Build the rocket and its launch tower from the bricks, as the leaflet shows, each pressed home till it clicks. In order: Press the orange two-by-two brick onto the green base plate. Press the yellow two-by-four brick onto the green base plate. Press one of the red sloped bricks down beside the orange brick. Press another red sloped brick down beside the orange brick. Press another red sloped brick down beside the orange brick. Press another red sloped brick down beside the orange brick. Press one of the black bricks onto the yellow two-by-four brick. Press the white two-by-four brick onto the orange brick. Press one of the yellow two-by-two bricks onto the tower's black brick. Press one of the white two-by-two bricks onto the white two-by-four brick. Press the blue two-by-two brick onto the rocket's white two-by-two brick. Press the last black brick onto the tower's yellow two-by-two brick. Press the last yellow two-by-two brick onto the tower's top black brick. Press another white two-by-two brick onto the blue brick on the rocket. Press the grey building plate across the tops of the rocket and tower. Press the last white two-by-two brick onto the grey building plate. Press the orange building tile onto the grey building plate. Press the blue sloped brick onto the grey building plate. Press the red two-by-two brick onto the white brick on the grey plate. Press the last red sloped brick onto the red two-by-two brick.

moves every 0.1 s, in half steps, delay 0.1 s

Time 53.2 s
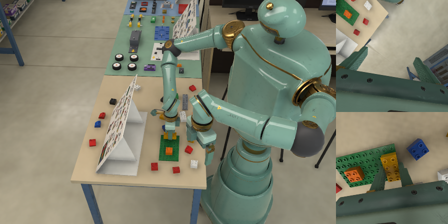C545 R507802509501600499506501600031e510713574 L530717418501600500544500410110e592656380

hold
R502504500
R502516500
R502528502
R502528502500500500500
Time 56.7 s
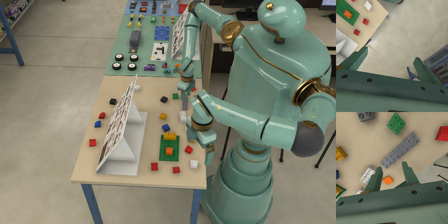C545 R529792574500600500557500582047e541685620 L530717418501600500544500410110e592656380

R538498602500522500500
R538498602500522500500e555454517
R537504596500522500500e544464512
R532510585502522500500e527478506
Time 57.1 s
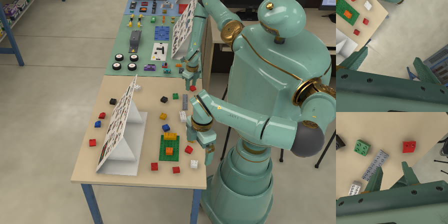C545 R537791595499600500569501572047e552673625 L530716418501600500544500410110e592656380

R522524558502518498500
R510534529500512498500
R503524510500506500500
R500508502
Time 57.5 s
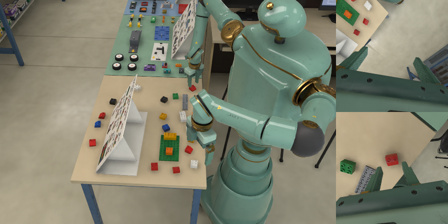C545 R541797606500600500577500563047e554673625 L530717418501600500544500410110e592656380

hold
hold
R500510502500502500500
R501522504500504500500
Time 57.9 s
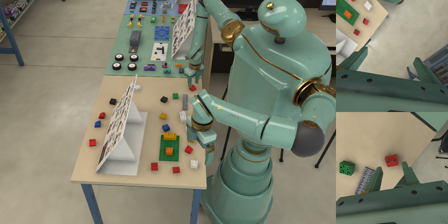C545 R541798606500600500578500563047e554674625 L530716418500600500544500410110e591656380

R500528502
R500528502
R500522502
R500514500
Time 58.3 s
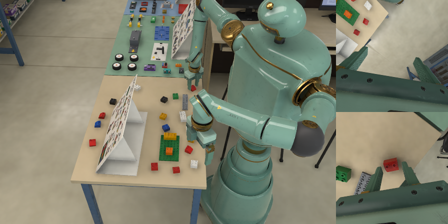C545 R541804607500600500579500562047e551678625 L530717418501600500544500410110e591656380

R500508500
R500504500500500502473
hold
R500498500500500500500
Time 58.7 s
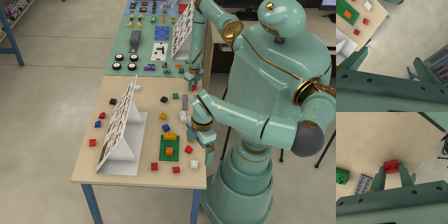C545 R540805607499600500579501562031e549680624 L530717418501600500544499410110e591656380

hold
hold
hold
R502496498500498500500
R499480492500488500500
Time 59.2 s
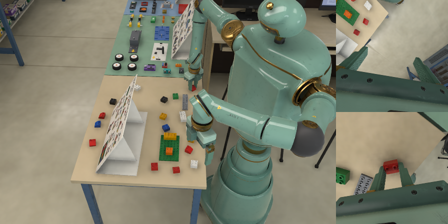C545 R540805607500600500579500562031e549680624 L530717418501600500544499410110e591656380

R496464482500474500500
R485466452500458500500
R475476419500446500500
R466484400500438500500
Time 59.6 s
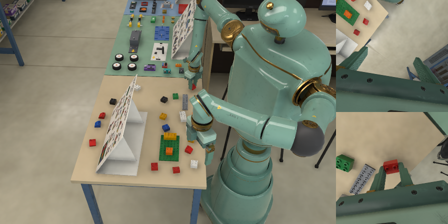C545 R539799602499600500566500575031e551677625 L530716418500600500544499410110e591656380

R464490396500438500500
R465492392500438500500
R465492390500438500500
R465490392500438500500
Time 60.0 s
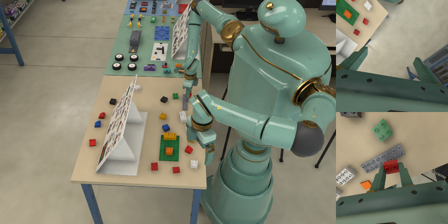C545 R532797580500600500526500596031e543683621 L530717418501600500544499410110e591656380

R466492394500440500500
R465492392498438500500
R465492392500438500500
R466490394500440500500e432538430
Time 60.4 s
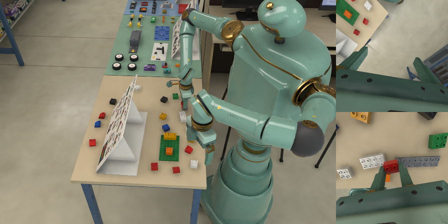C545 R525795557499600500481500598031e531695613 L530717418501600500544499410110e591656380

R465490392500438500500
R464492394500438500500
R466492394500438500500
R468492393500438500500
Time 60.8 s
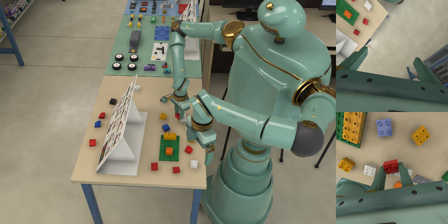C545 R517793534500600500439500580031e517702597 L530717418501600500544499410110e591656380

R468492393500440500500
R465492392500438500500
R466496396500436500500
R472506411500440500500
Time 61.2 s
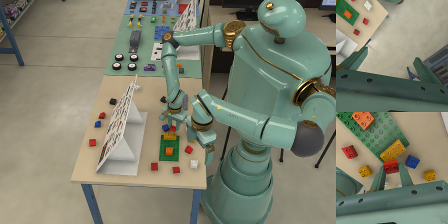C545 R510792511500600500410500544031e507705575 L530717418501600500544499410110e591656380

R479518432498448500500
R489536463498466500500
R496546488498482500500
R500532502
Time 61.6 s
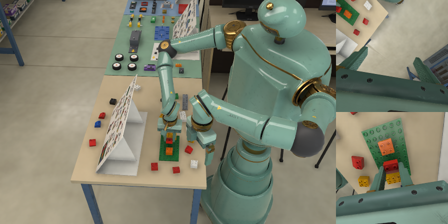C545 R506796496500600500400500509031e504706560 L530717418501600500544499410110e591656380

hold
R500500502
hold
R502500498
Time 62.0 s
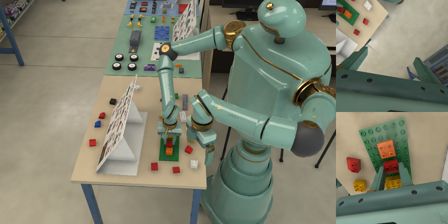C545 R506800496500600499400500507031e505709559 L530717418501600500544499410110e591656380

R501504492
R502508486
R500508488500498500500
R501506496
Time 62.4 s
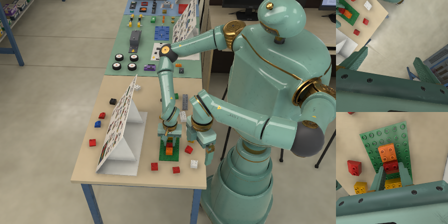C545 R506801494500600500400500506031e505710557 L530717418501600500544499410110e592656380

R500506500
R500504502
R502502500
R502504500
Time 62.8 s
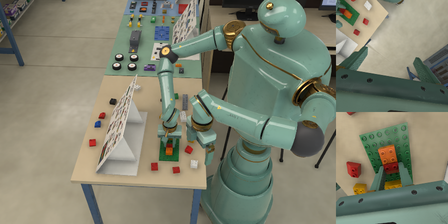C545 R506802494500600499400500506031e505710556 L530717418501600500544499410110e591656380

R500512500
R500518502
R500518502
hold
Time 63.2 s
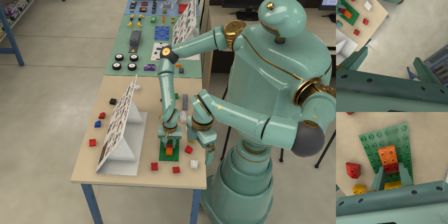C545 R506803493500600499400500506031e505711556 L531716418500600500544500410110e591656380

R500508502
R500502502
R500500502
hold
hold
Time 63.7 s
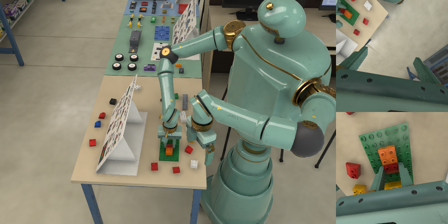C545 R506803493500600499400500506031e505711556 L530717418501600500544500410110e591656380

R502496500
R500492500
R500494500
R500500500
hold
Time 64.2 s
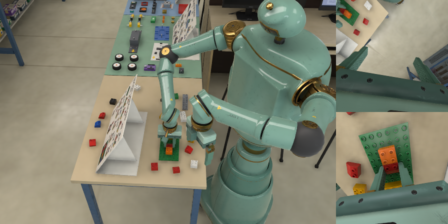C545 R506802494500600500400500506031e505711556 L530717418501600500544500410110e592656380

R500500500
hold
R502500498
R504500499
R502498502
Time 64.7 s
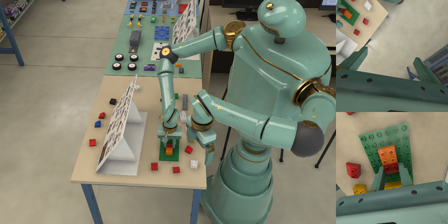C545 R506803493500600499400500506031e505711556 L530717418501600500544499410110e591656380

R501498504
R496500503
R498510500
R502518498
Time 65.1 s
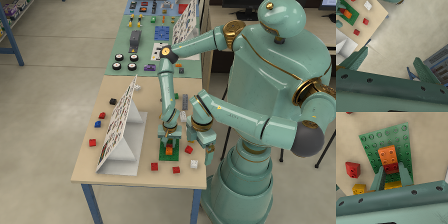C545 R505803494500600499400500506031e505711556 L530717418501600500544499410110e591656380

R504518499
R504516499
R504510499
R504506499
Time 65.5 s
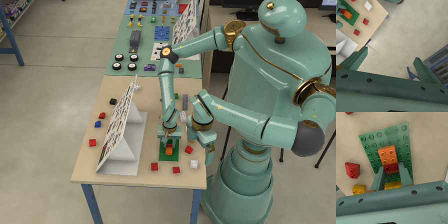C545 R505803494500600499400500506031e505711556 L530717418500600500544499410110e591656380

R504504499
hold
hold
R502498502
R500492502
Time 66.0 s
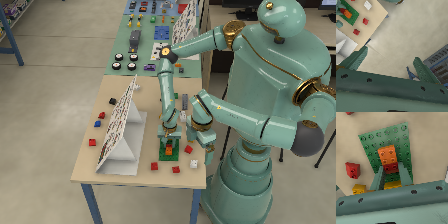C545 R506803493500600499400500506031e505711556 L530717418501600500544500410110e592656380

R498494500
hold
R500502500
hold
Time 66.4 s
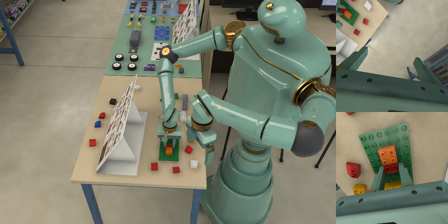C545 R506803493500600499400500506031e505711556 L530716418501600500544500410110e592656380

R502500498
R504498499
hold
R501500504
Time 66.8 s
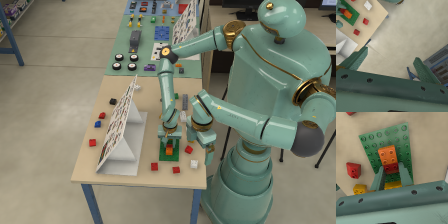C545 R506803493500600499400500506031e505711556 L530717418501600500544500410110e592656380

R498500502
R498500498
R500508498
R502516500
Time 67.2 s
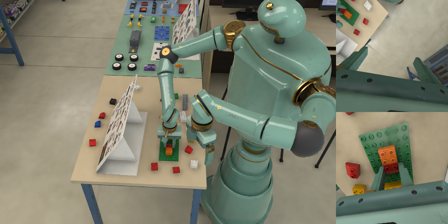C545 R505803493500600499400500506031e505711556 L530717418501600500544499410110e591656380

R504518501
R504516501
R503510504
R503504504
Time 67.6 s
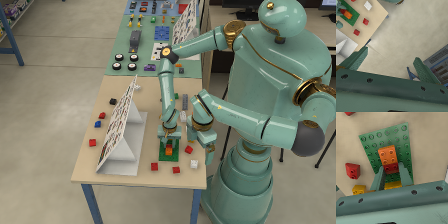C545 R505803493500600499400500506031e505711556 L530717418500600500544499410110e591656380

hold
hold
R502502502500500498516
hold
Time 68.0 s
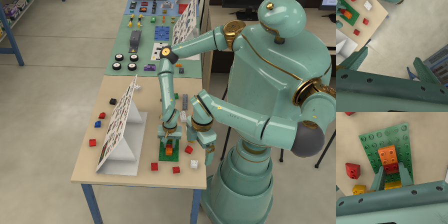C545 R505803493500600499400500506033e505711556 L530717418501600500544500410110e592656380

hold
hold
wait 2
R502496500
R502474500500496502500
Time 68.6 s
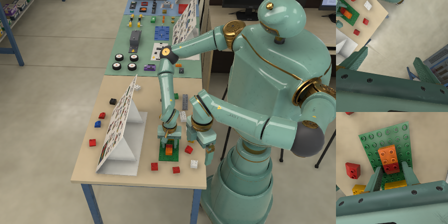C545 R506804493501600499400501506047e505711556 L530717418501600500544499410110e592656380

R502454500500490502500
R512454498500472500500
R526468497502456498500
R543482492502442500500
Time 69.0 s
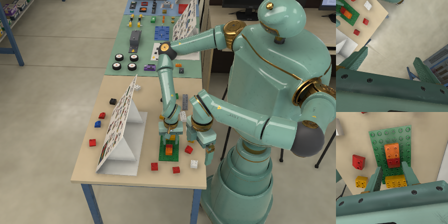C545 R507796493500600499400500492047e504707557 L530717418501600500544499410110e591656380

R557490488502432500500e492480471
R563494488500430500500e493482465
R563498490500430500500
R563500490502430500500
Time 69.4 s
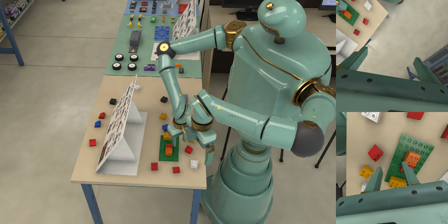C545 R519794491500600500416500446047e502702552 L530717418501600500544499410110e591656380

R557504490502434500500
R539514493500446498500
R520524497500460498500
R506518499500478500500
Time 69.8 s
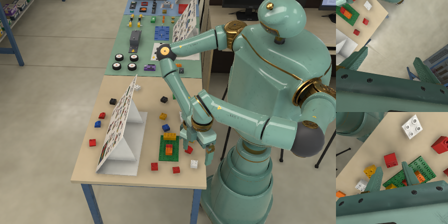C545 R529796489500600500448500415047e502701544 L530717418501600500544500410110e591656380

R500506500500492500500
hold
hold
R502510500500502500500
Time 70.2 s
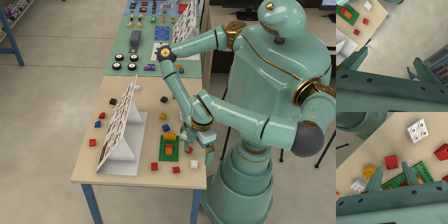C545 R529798489500600500454500411047e502702543 L530717418501600500544499410110e591656380

R504520499
R504526499
R502524500
R500520502
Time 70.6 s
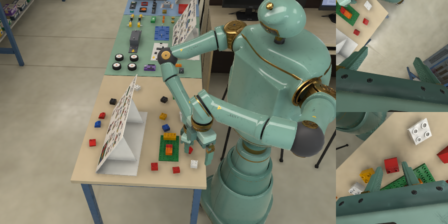C545 R530802489500600500453500412047e503705542 L530717418501600500544500410110e591656380

R500514502
R500508500
R502502500500500500473
hold
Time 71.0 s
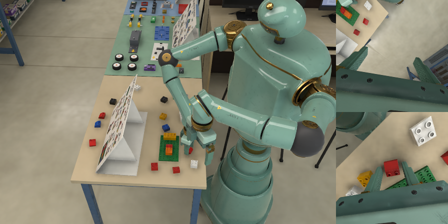C545 R530805489500600500453500412047e504707542 L530717418501600500544499410110e591656380

hold
hold
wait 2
R500496500500504500500
R496482499500516500500
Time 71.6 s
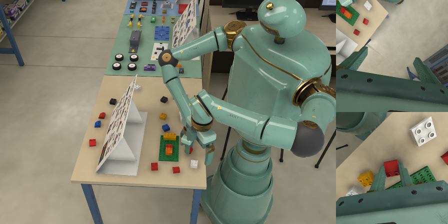C545 R530805489500600500453500412031e504707542 L530717418501600500544500410110e591656380

R489466493500530500500
R472462484500546500500
R450464472500560500500
R437470464500568502500
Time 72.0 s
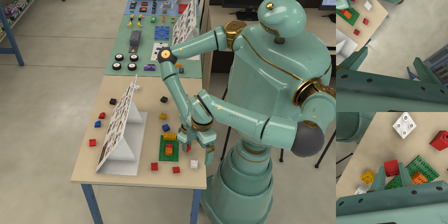C545 R525798487500600500431500427031e503705543 L530716418501600500544500410110e591656380

R432474461500570502500
R432480461498570502500
R437488464498570502500
R448502471498564502500
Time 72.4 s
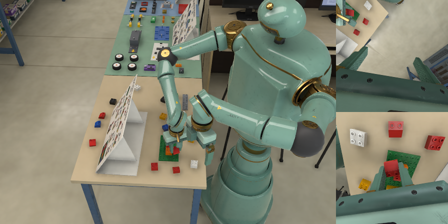C545 R511793478500600500404500471031e503705543 L530717418501600500544499410110e591656380

R463514479500552502500
R480530489500534502500
R494538497498518502500
R502528500
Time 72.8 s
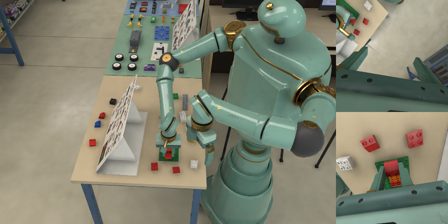C545 R504798474500600501400500505031e505709539 L530717418501600500544499410110e591656380

R502510502
hold
hold
R501502510
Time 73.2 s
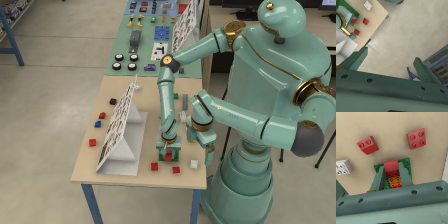C545 R504800475500600500400500506031e506711539 L530717418501600500544500410110e591656380

R502508518500500498500
R504508516
R503506506
R500504500
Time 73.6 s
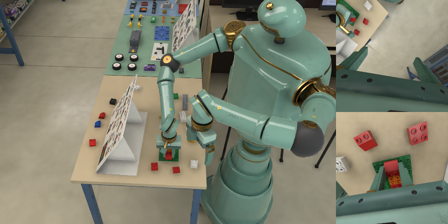C545 R505801477500600500400500506031e506712541 L530717418501600500544499410110e591656380

R502504500
R502504500
R500504502
R500512502
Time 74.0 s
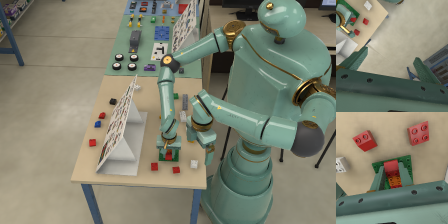C545 R505802477500600500400500506031e506712541 L530717418501600500544500410110e591656380

R500520502
R500518502502500500500
hold
R500508502
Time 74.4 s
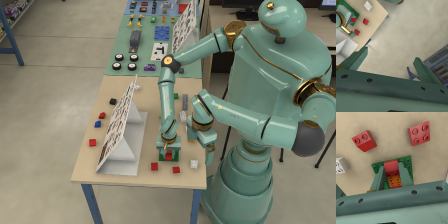C545 R505803477501600500400501506031e507713540 L531716418500600500544499410110e591656380

R500504502
R500502502
hold
hold
R500502502500500500516
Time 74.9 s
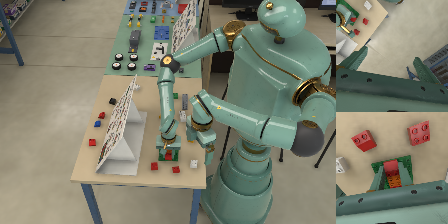C545 R505803477501600500400501506031e507713540 L530717418501600500544500410110e592656380

hold
hold
R502498500
hold
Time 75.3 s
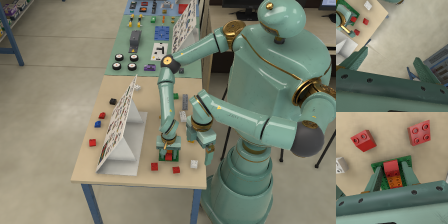C545 R505804477501600500400501506047e507713541 L530717418501600500544499410110e591656380

hold
R500486500
R500462500500498500500
R508454485500494500500
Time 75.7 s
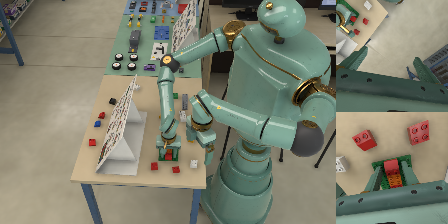C545 R505801477501600500400501506047e506712541 L530717418501600500544500410110e591656380

R522462457500486500500
R534476435500482500500
R535488429500482502500
R529504444500484502500
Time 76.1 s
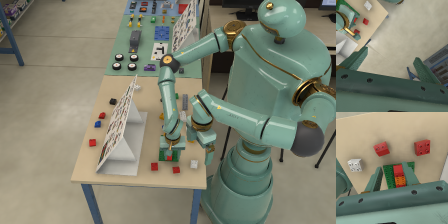C545 R510794467500600500400500496047e506708535 L530717418501600500544499410110e591656380

R520518465500488500500
R510520483500492500500
hold
R500502498
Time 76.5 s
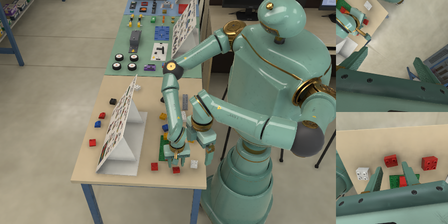C545 R513797460500600500401500488047e509710525 L530717418501600500544499410110e591656380

hold
hold
R502510500
R504520499
R504526499500502498500
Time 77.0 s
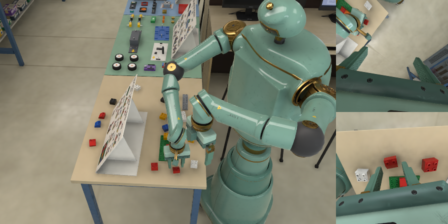C545 R513799460500600500401500488047e510711525 L530717418501600500544499410110e591656380

R500526502
R500520502
R500514500
R500506500
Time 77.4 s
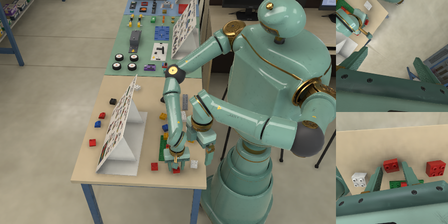C545 R513804460501600500401501488047e512715524 L530717418501600500544499410110e591656380

R502502500500500502473
hold
hold
hold
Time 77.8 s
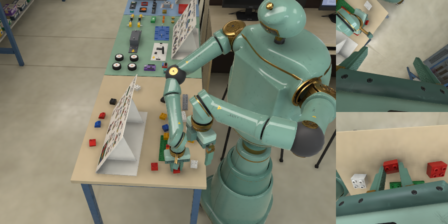C545 R514805460500600500401500488031e512715524 L530717418501600500544500410110e591656380

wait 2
R500496500500498500500
R498476502500486500500
R495456507500470500500
R485450522500454498500
R473454540502442498500
